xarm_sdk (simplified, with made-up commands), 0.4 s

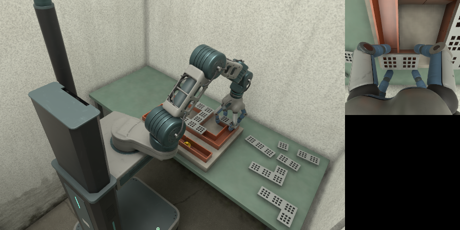R 507 -247 71, -1 1 -100, 74 68 0, 85, tips 0 -52 157, 52 0 157, 0 52 158, -52 0 157. Base. Camera -384 -527 857, 61 43 -66, 62 -78 6
arm.set_servo_cartesian([506.5, -246.9, 71.0, -180.0, -0.5, 132.6])
arm.set_gripper_position(451)
arm.move_thumb(0.0, -52.1, 157.1)
arm.move_index(51.8, 0.0, 157.4)
arm.move_middle(0.0, 52.1, 157.5)
arm.move_ring(-52.1, 0.0, 157.2)
base.move(0.0, 0.0, 0.0)

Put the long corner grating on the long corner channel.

arm.set_servo_cartesian([498.7, -240.4, 116.5, -180.0, -0.5, 132.6])
arm.set_gripper_position(454)
arm.move_thumb(0.0, -52.2, 156.6)
arm.move_index(52.3, 0.0, 157.5)
arm.move_middle(0.0, 52.7, 157.6)
arm.move_ring(-52.8, 0.0, 157.2)
base.move(0.2, 0.0, 0.0)
